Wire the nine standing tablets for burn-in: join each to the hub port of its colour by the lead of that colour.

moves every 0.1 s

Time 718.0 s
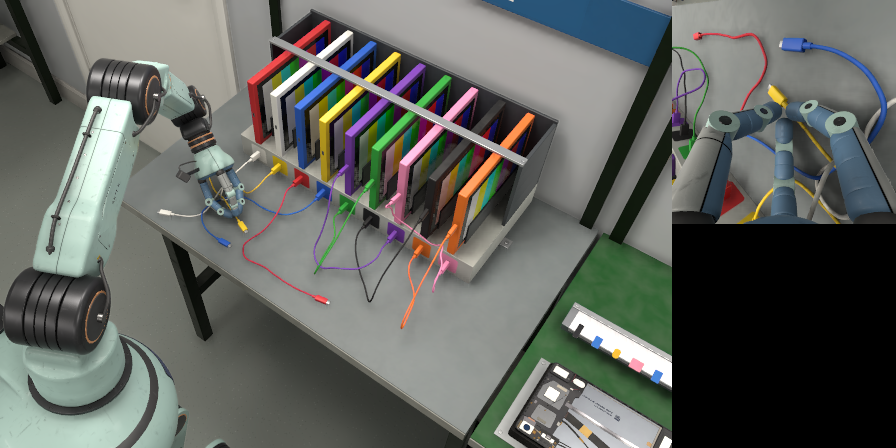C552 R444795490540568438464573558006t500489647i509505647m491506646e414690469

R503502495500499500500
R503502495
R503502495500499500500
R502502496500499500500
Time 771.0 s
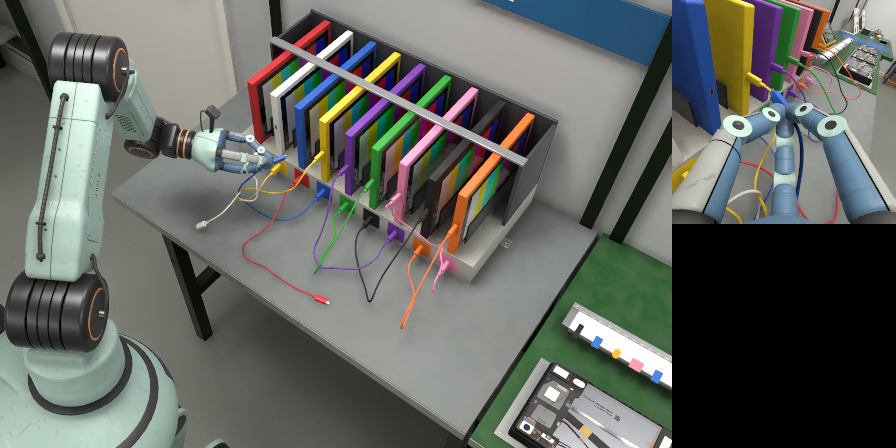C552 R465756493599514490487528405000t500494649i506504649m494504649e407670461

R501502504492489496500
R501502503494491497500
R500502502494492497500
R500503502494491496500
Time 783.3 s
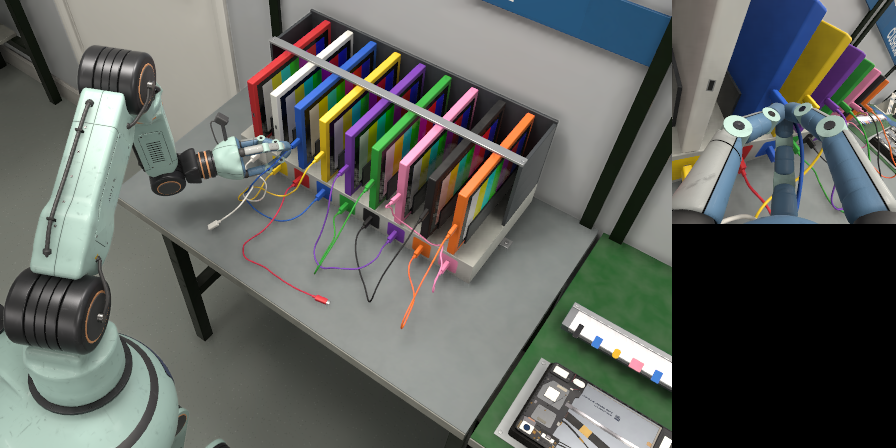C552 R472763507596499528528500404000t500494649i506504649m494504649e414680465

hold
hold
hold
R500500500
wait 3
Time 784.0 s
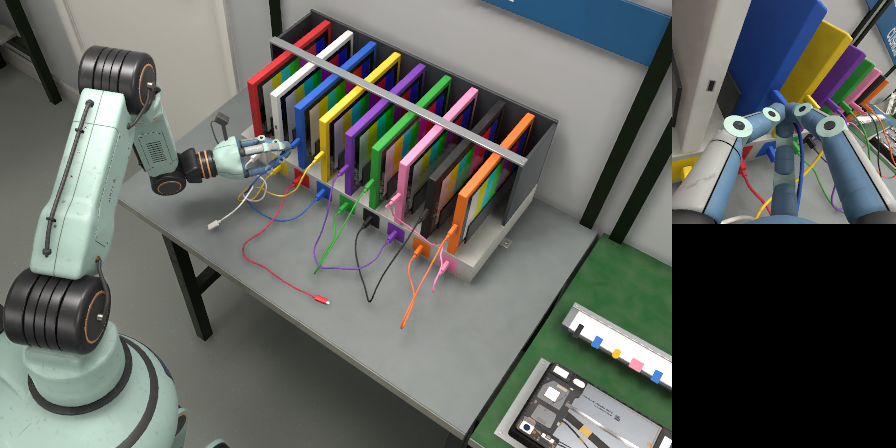C552 R473763507596499528528500404000t500494649i506504649m494504649e414680465

Ri485491490m515490490
R499500499t500508495i491494493m509494493
R498500499t500495497i502500496m498500496
R498500499t500487499i509505498m491505498
Rt500488499i510506499m490506499
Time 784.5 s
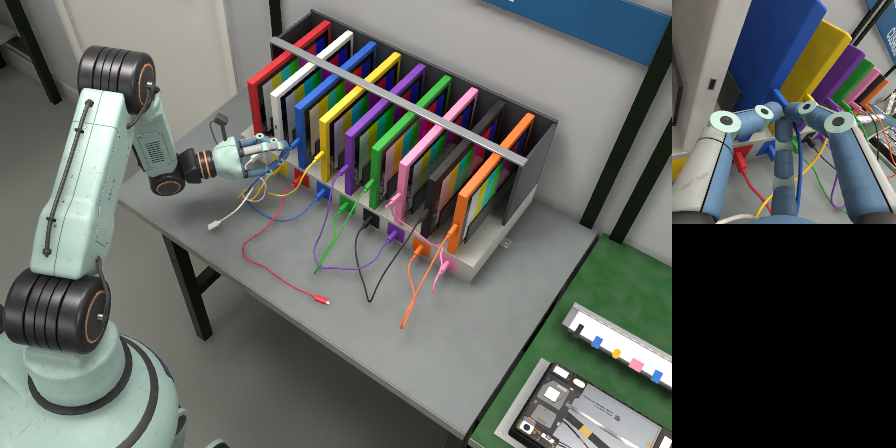C552 R472763507596499528528500404008t500486647i510506646m490505646e414680466

Rt500492500m491506500
Rm493504500
Rm498501500
R499499500
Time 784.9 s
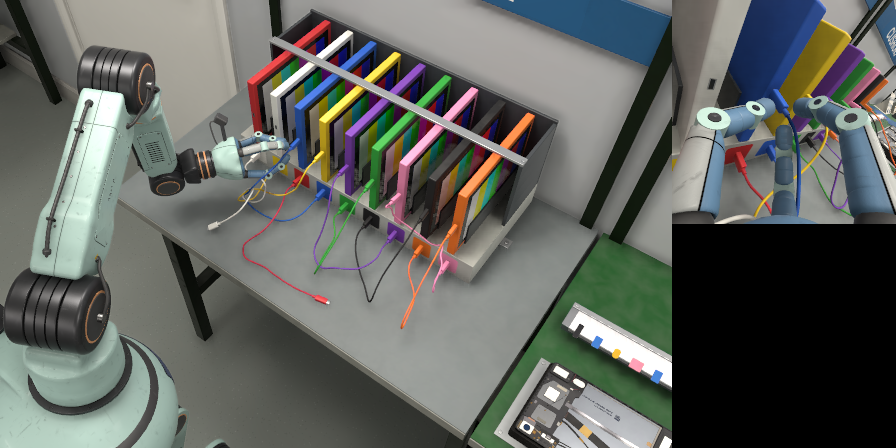C552 R472763507596499528528500404022t500482647i516509647m483510646e414680466

R497499501
R494499502
R489496502
R484492502
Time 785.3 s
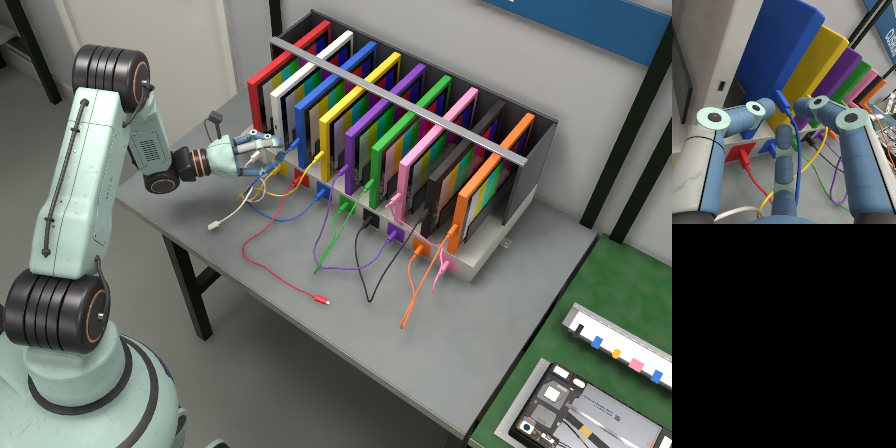C552 R468762508596499528528500404021t500482647i516509647m484510646e412679466

R479487501
R479485500
R487490499
R495496500
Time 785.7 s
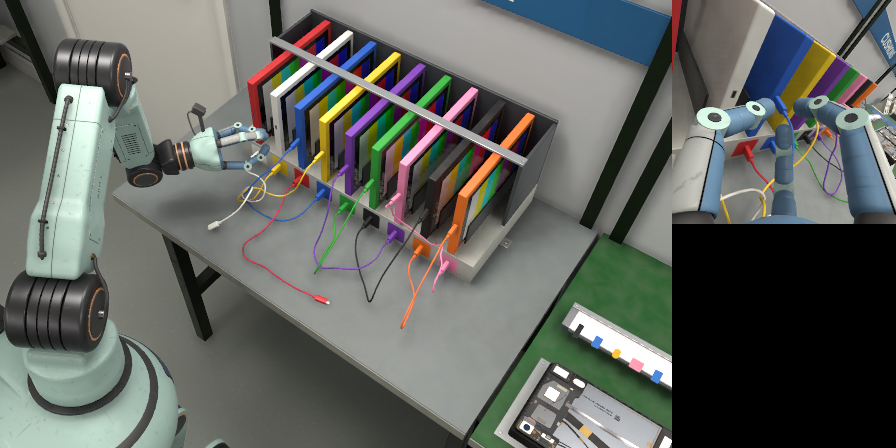C552 R461757508596499528528500404021t500482647i516509647m484510646e406675464

hold
hold
R498500500503502501500t500503499i497498499m502499499
R496499499507504501500t500506498i493496497m506496497
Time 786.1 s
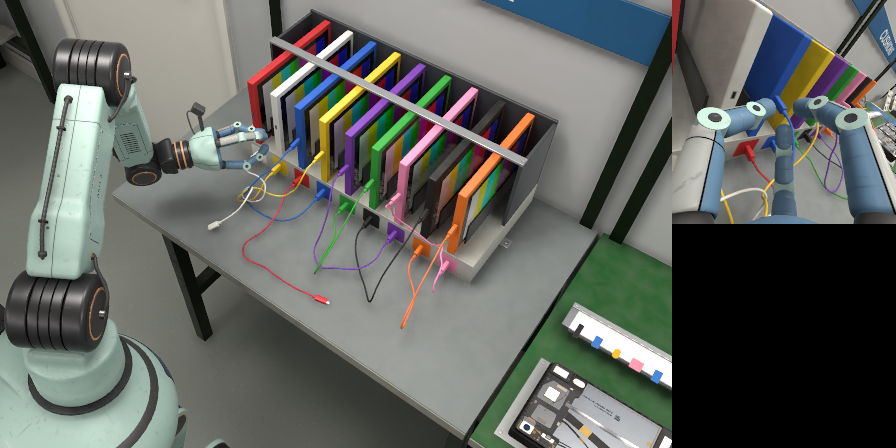C552 R461757508597499526526503403019t500483646i515509646m484509646e406675464

R493498499511506501500t500502499i498499499m501499499
R491498498515508501500t500503499i495497498m504497499
R491498498516509501500t500497501i503501502m498501502
R491498497516509501500t500498501
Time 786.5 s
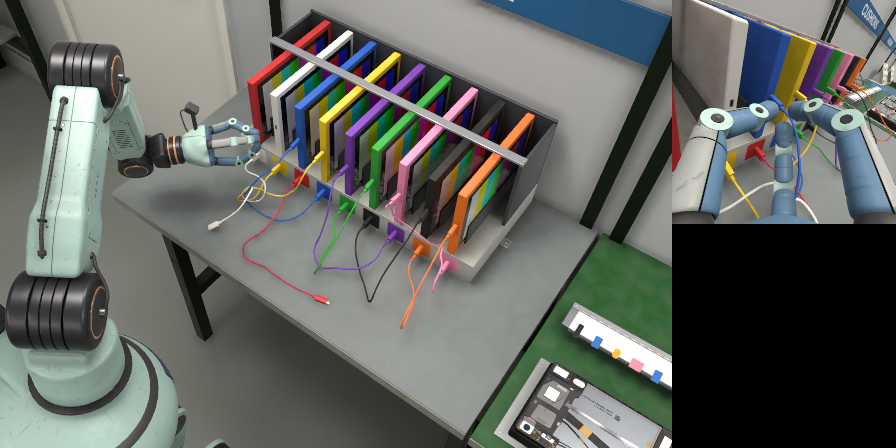C552 R457756506599496514514524404014t500485646i512507646m487507646e402677465

R491498497516509501500
R492498497517509501500
R492498497517509500500i500501500
R492498496516509500500
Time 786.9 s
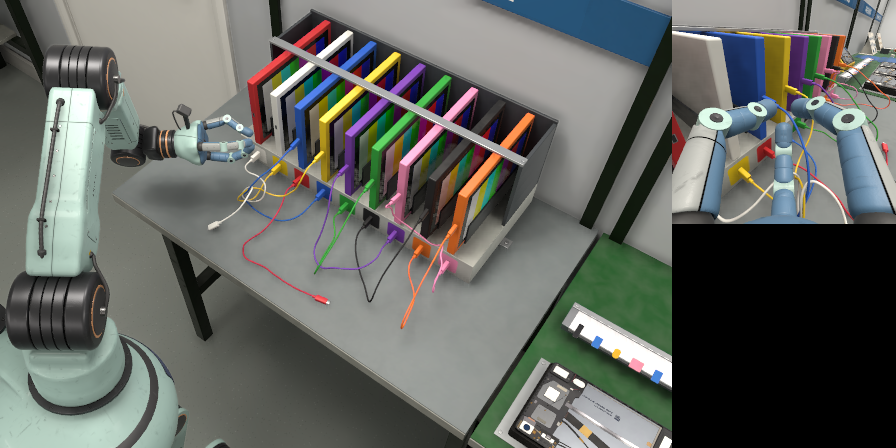C552 R454755505600496499501548412017t500483646i515508647m485508646e399680467

R493498496516509500500
R493499497516509501500
R493499497516509501500
R493499496516510500500
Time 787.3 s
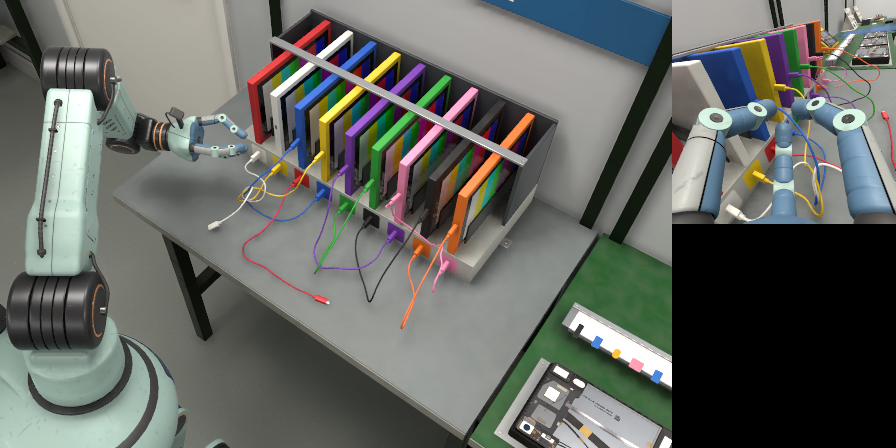C552 R450754503599499485490568427017t500483646i514509647m485508646e398681467

R493499496516510500500
R493498497516510500500
R493498497516510500500
R494499497516510500500
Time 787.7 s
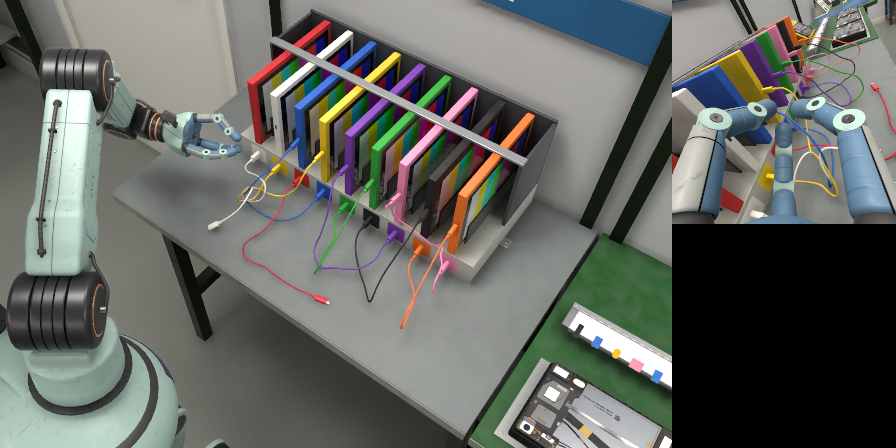C552 R447754501595504470480583448017t500483646i514509647m485508646e397682468

R493499497515510500500
R493499497515510500500
R493499497516510500500
R494499497516510500500
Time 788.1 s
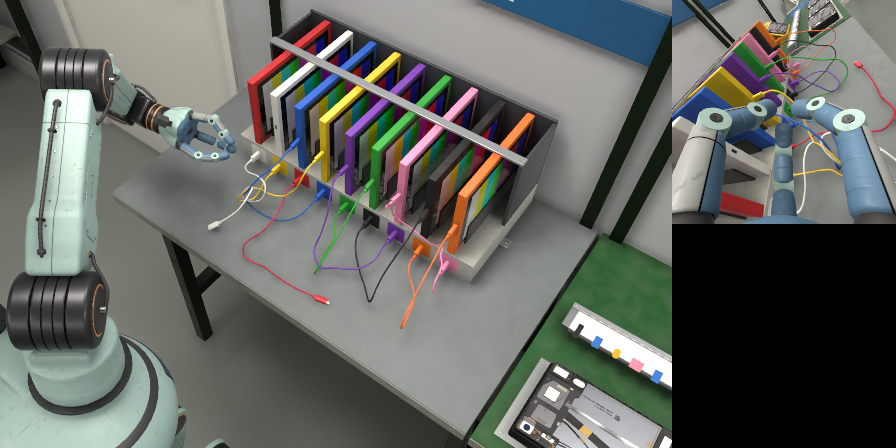C552 R444754499590513458474593473017t500483646i514509647m485508646e397681468

R493499497516511499500
R493499497515511499500
R494499497515511500500
R494499497514511500500
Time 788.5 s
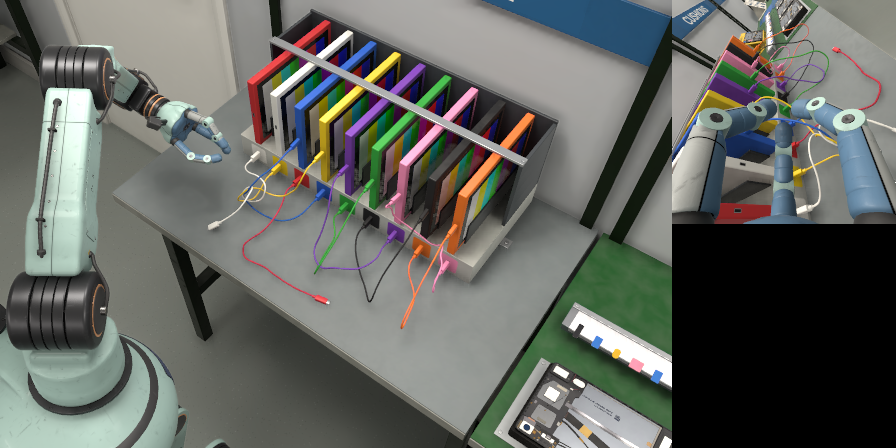C552 R441753497582523448473596499017t500483646i514509647m485508646e398680467

R494500497514512499500
R495500498515512499500
R495500498515512500500
R495500497515512500500
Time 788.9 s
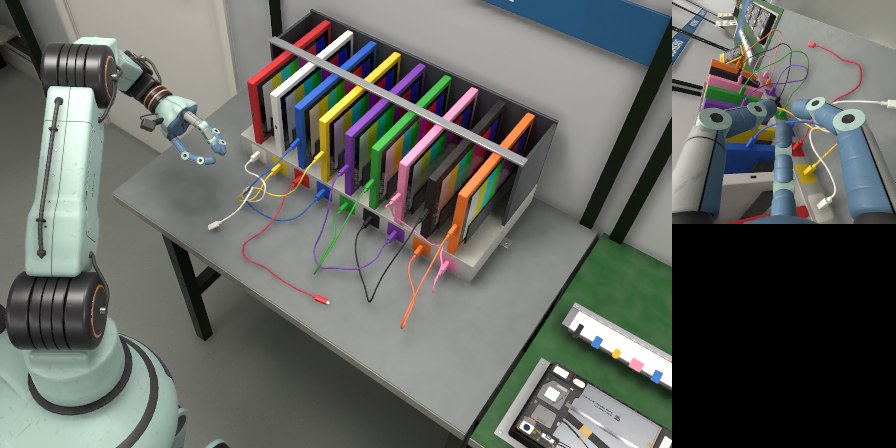C552 R438754496573535441476594525017t500483646i514509647m485508646e399678466

R496501497513512499500
R496501497513513499500
R497501497513513499500
R498501496513513499500
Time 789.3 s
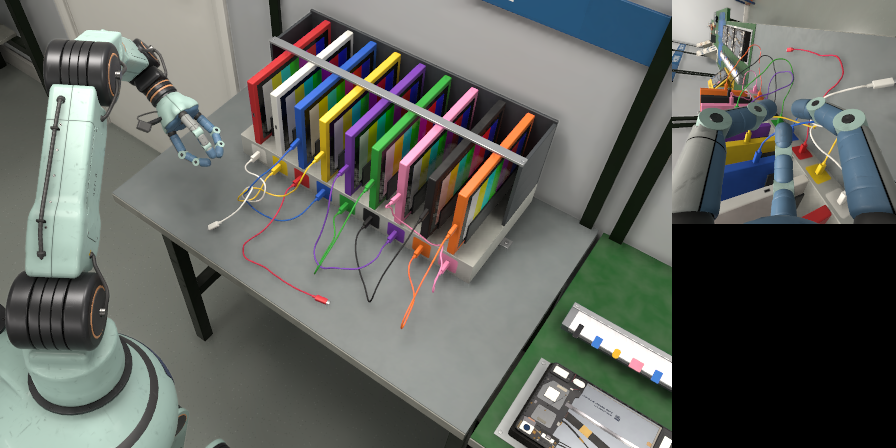C552 R436755494562546436485587547017t500483646i514509647m485508646e402676465

R498502496513514499500
R498503496513514500500
R499503496513514499500
R500504495512515499500
